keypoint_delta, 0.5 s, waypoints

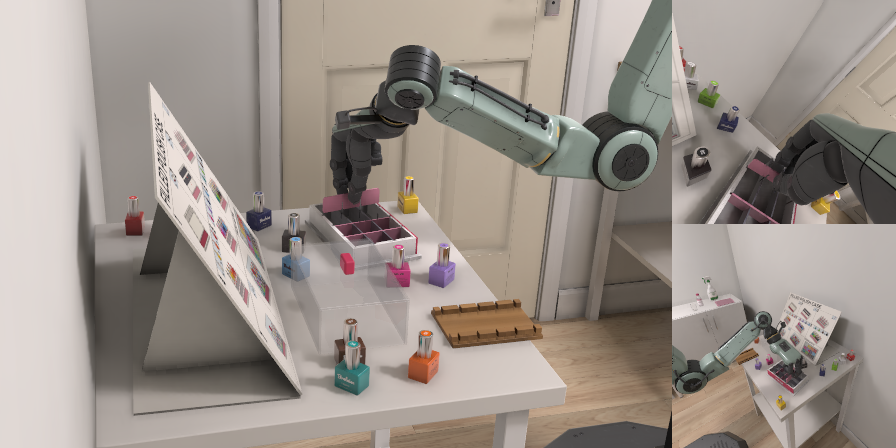R 36 561 1345, -4 100 6, -40 -7 92, 0, tips 19 48 148, 31 64 150, 8 65 149, -14 52 68. Base. Camera 632, 1 42 91, 100 -2 0

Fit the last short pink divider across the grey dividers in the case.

R499504499500500500502500501t501511496i498495498m500496498r500499500 B500500500
